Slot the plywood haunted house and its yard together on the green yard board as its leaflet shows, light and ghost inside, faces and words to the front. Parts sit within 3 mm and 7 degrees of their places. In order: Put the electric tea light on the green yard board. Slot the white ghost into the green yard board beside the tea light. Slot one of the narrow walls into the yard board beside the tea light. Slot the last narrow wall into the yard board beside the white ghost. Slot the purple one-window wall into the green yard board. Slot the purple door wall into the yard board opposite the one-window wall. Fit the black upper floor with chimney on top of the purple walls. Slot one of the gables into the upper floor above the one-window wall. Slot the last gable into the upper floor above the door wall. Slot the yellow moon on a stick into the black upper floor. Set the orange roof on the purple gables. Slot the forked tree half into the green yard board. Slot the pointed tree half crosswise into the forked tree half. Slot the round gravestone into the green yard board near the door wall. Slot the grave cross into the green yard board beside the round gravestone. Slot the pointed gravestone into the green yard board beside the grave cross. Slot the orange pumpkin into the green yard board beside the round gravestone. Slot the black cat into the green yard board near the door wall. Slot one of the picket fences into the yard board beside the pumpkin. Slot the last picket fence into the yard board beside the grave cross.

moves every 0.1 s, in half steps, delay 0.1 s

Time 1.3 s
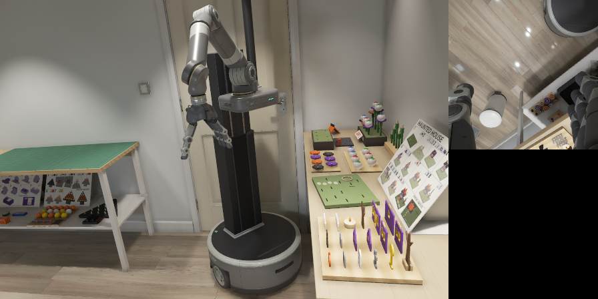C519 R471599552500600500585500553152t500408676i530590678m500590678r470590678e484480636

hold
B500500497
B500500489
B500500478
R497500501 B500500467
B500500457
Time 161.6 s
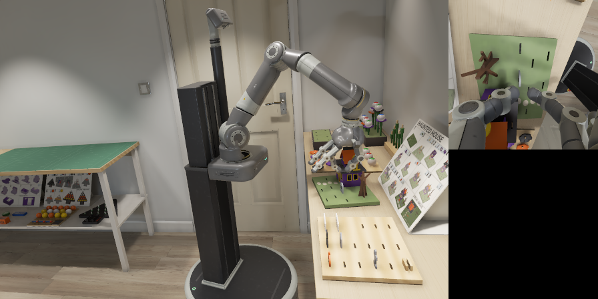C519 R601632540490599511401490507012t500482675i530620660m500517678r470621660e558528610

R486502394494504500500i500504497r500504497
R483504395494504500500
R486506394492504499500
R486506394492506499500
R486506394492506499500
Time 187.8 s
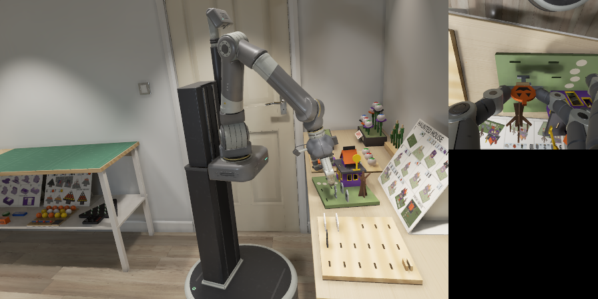C519 R588640548524597502508496600037t500469676i530603672m500530678r470606672e509510591

R528518593503496499500
R524532576503496499500
R518548541
R513554511
R505538498
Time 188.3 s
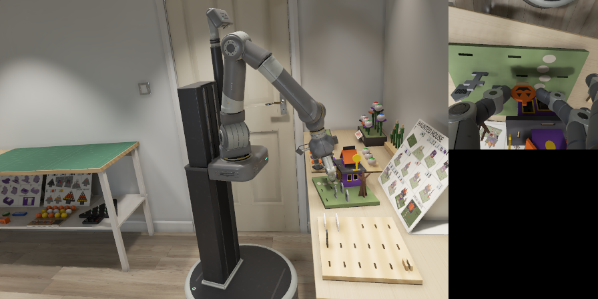C519 R594649564524597503506495600037t500469676i530603672m500530678r470606672e514511587

R501516498
R499504502
R500502500
hold
hold
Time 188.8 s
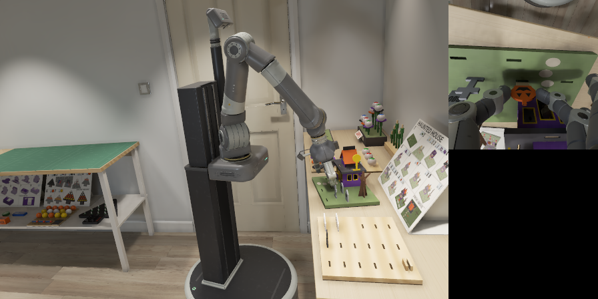C519 R594652564524597504506495600037t500469676i530603672m500530678r470606672e515512585

hold
R501502498502500501500
R499502497506500502500
R499502497
R500504500
R500506500
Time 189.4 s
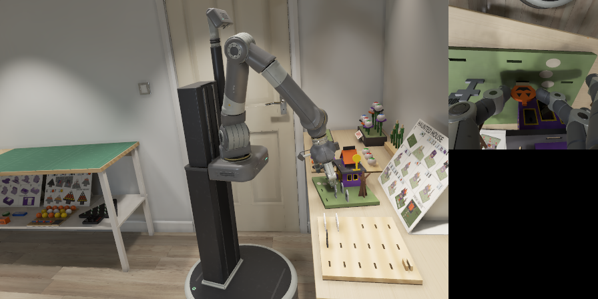C519 R594652563524597506506492600037t500469676i530603672m500530678r470606672e515512583

R500506500
R500506500
R500504500
hold
hold
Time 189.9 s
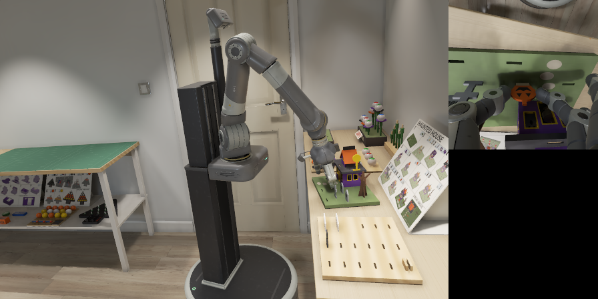C519 R594654563524597506506492600037t500469676i530603672m500530678r470606672e516513581

R500504500
R500510500
R500510500
R500506500
R500504500
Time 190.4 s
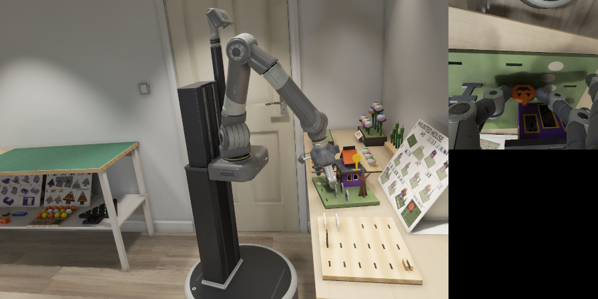C519 R594656563524597506506492600037t500469676i530603672m500530678r470606672e517514580

hold
R500500500
hold
Rt500503500m500494499r500505497
Rt500501500m500498500r500502499
Rt500499500m500501500r500501500
Rt500498500m500502500r500499501
